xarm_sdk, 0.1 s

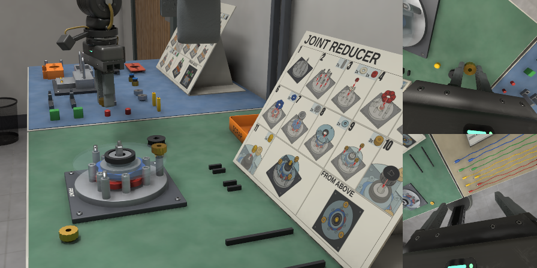R 516 -350 370, 0 0 -100, 0 -100 0, 110. L 429 379 111, 0 0 -100, -41 91 0, 27. Base. Camera 481 -652 398, 14 93 -34, 99 -15 1
right.set_servo_cartesian([516.4, -349.9, 370.3, 180.0, 0.0, 0.0])
right.set_gripper_position(850)
left.set_servo_cartesian([429.4, 378.9, 110.8, 179.9, 0.2, -155.9])
left.set_gripper_position(207)
base.move(0.0, 0.0, 0.0)

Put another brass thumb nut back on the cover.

right.set_servo_cartesian([516.9, -350.2, 370.1, 180.0, 0.1, 0.0])
left.set_servo_cartesian([426.3, 337.0, 112.7, 180.3, -0.2, -132.9])
left.set_gripper_position(7)
base.move(-0.1, 0.0, 0.0)
